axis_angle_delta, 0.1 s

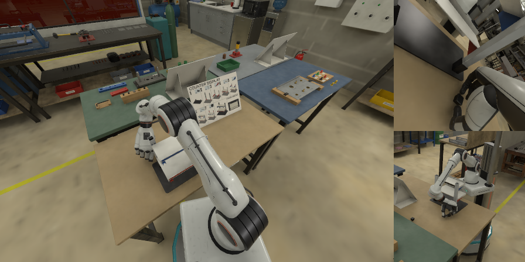R 517 342 3, -1 25 -97, -100 -4 0, 20, tips 23 37 155, 24 96 156, 9 62 105, -14 57 94, -30 56 85. Base. Head -11 49. Camera 18 143 756, 64 -13 -76, -20 -98 0

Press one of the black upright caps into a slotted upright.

position: 0.0 0.0 0.0; gripper: 1.1; thumb: 0.1 0.8 0.0; index: 0.1 -0.9 0.0; middle: 0.1 0.0 0.0; ring: 0.0 0.0 0.0; little: 0.0 0.0 0.0
base: 0.0 0.0 0.0
